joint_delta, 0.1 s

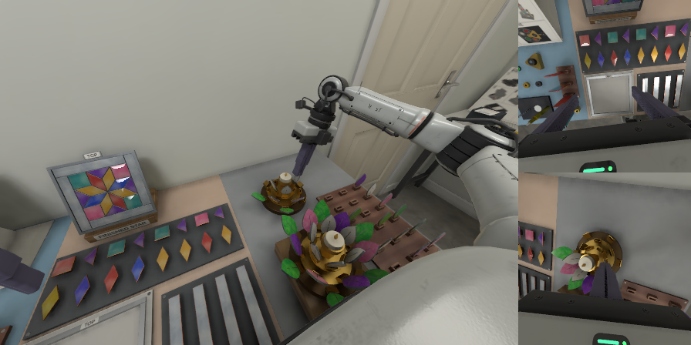R joints 77 63 -68 87 -82 95 23, 482 -351 97, -1 26 -97, 2 -97 -26, 2. L joints 120 64 -93 120 -66 103 -121, 350 270 219, 0 0 -100, 0 -100 0, 128. Torso joints 308. Base. Camera 145 -37 478, 67 -33 -66, -44 -90 0

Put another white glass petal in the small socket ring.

R495500498502498494500498 B500500500
